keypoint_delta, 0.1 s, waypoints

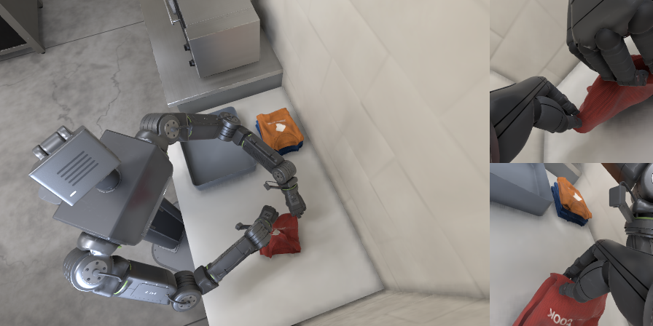R 30 1090 232, 5 100 2, 39 -3 92, 3, tips 12 26 105, 17 42 106, 2 42 105, -11 40 103, -23 40 92. L 141 1091 245, 14 98 -14, -32 18 93, 0, tips 11 -32 105, 16 -44 106, 2 -44 106, -11 -38 102, -23 -40 91. Base. Camera 1208, -5 92 40, 100 5 0

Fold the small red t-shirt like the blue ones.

R514484530502500503499500495t504527489i499486494m502492496r501498499l499500500 L515483527499501500499501500t504473487i500515494m502508496r500500500 B500500500
